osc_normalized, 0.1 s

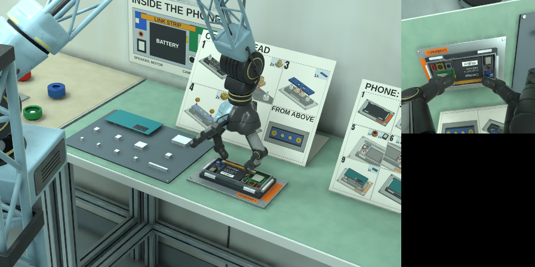R 552 -414 54, 0 -1 -100, 48 87 0, 58, tips 0 -42 166, 30 125 157, 0 39 168, -30 125 157. Camera -920 -647 975, 85 19 -49, 24 -97 3

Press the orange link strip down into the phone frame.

[0.002, -0.054, -0.005, 0.000, 0.000, 0.000, 0.24, 0.000, 0.000, 0.000, 0.000, 0.000, 0.000, 0.000, 0.000, 0.000, 0.000, 0.000, 0.000]
